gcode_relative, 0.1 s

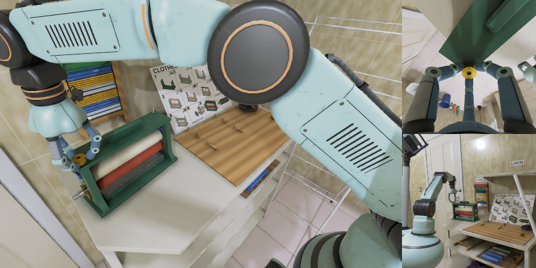R 522 357 208, 1 0 -100, -93 -37 0, 27, tips 0 -20 147, 19 11 146, -19 12 147. Base. Camera 102 371 524, 57 -56 -60, -68 -73 3

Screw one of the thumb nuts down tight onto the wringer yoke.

G91 G1 X0.0 Y-0.3 Z-0.4 A0.0 B0.0 C-6.1 S11.6
M100 (thumb) 0.0 -1.3 -0.2
M100 (middle) 2.0 -1.5 -0.8
